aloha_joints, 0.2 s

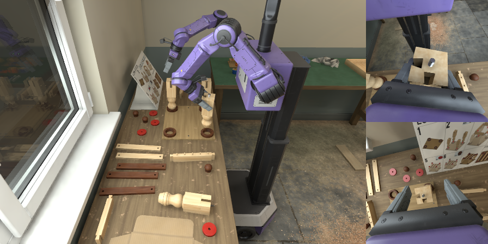R joints 131 55 55 114 67 79 35, 543 -232 305, 43 0 -90, -1 -100 -1, 84. L joints 143 -10 22 107 43 -98 32, 296 77 240, -75 1 -66, 19 96 -20, 62. Torso joints 825. Base. Camera 411 1128 897, 2 -80 -60, -100 -2 0
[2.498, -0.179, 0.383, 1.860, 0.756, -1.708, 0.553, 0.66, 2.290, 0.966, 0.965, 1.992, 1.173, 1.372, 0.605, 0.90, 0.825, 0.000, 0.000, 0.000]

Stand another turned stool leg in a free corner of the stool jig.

[2.500, -0.197, 0.431, 1.844, 0.800, -1.722, 0.828, 0.45, 2.291, 0.967, 0.965, 1.993, 1.174, 1.372, 0.605, 0.90, 0.824, 0.000, 0.000, 0.000]
